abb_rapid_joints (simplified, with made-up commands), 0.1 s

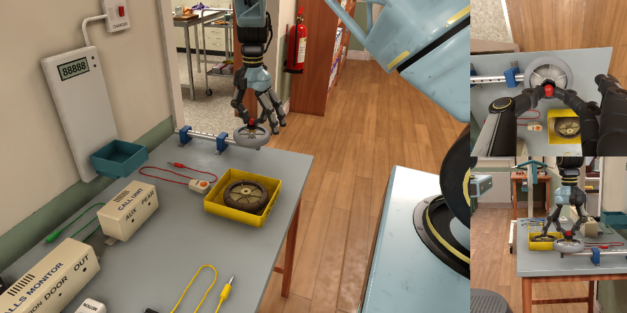R joints 15 49 -37 97 37 48 111, 591 -458 135, 0 0 -100, -100 1 0, 12, tips 0 -19 174, 30 95 176, 0 17 176, -30 95 176. Torso joints 512. Camera 194 363 563, 42 -74 -53, -88 -48 -2
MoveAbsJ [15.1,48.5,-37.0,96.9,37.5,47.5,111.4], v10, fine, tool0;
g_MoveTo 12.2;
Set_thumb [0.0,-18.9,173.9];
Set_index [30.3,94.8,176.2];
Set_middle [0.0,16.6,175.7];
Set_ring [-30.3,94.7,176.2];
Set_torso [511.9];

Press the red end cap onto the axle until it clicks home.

MoveAbsJ [15.1,48.3,-37.0,97.0,37.5,47.6,111.4], v10, fine, tool0;
g_MoveTo 0.3;
Set_thumb [0.0,8.9,159.9];
Set_index [30.3,94.7,176.3];
Set_middle [0.0,-27.4,149.9];
Set_ring [-30.3,95.7,175.9];
